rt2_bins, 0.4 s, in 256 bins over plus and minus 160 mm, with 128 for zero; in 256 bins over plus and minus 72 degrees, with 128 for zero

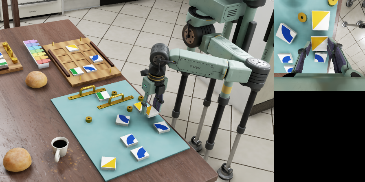R 570 149 55, 0 0 -100, -100 3 0, 49. Base. Camera 1369 1022 986, -51 -63 -59, -82 57 11

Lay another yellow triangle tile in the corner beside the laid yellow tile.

0 140 62 144 128 128 149 163 128 128 128
